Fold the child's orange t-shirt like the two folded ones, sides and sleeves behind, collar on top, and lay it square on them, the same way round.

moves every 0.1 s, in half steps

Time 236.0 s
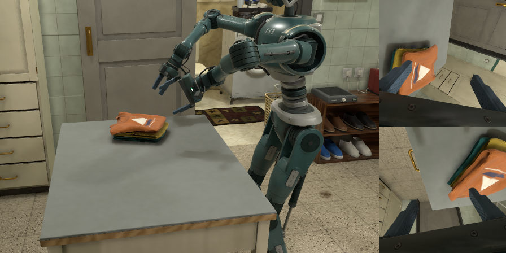C522 R464642727446582479537500407090e532568796 L478630652412547510453412505105e545571581

R528470502500504502500 L500494494
R528470502500504500511 L500494496
R530468500500504500500 L502496496
R530470500500504500500 L500496496
R518482499
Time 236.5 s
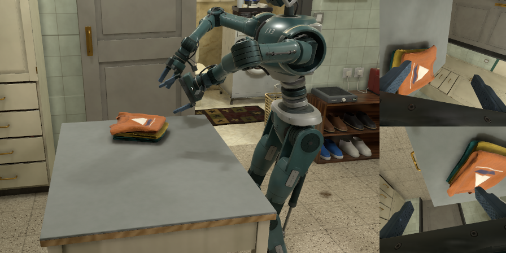C522 R472634728445581480534500406110e537565800 L479629650412547510453412505108e546570579

R506494500500502500500
L500500500
hold
hold
hold
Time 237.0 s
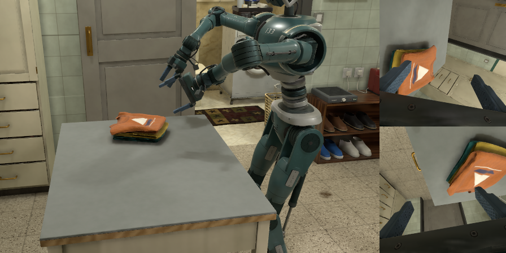C522 R473633728445581481533500406110e537565801 L479629650412547510453412505108e546570579

hold
hold
hold
hold
hold
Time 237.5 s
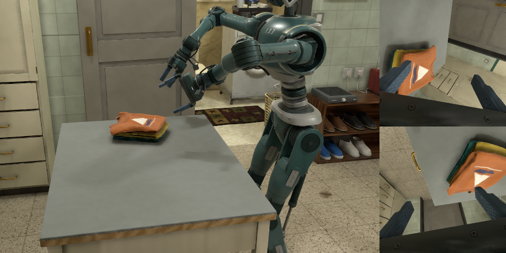C522 R473633728445581481533500406110e537565801 L479629650412547510453412505108e546570579

done
